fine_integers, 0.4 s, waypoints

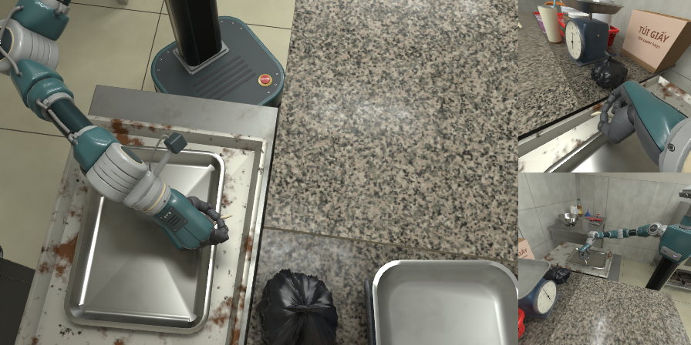R 593 -354 105, 11 48 -87, 99 -9 8, 0, tips 18 38 107, 19 50 108, 6 44 71, -10 41 63, -21 40 57. Camera 812 -431 1013, -26 20 -94, 60 80 0
59306,-35377,10504,-20427,-19030,-6083,0,1754,3762,10685,1926,5015,10807,634,4359,7068,-952,4091,6251,-2088,4008,5670

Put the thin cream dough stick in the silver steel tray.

52777,-44767,7392,-19237,-19959,-5853,37,1729,3930,10579,1992,4785,10709,626,4355,7054,-960,4111,6233,-2101,3955,5717
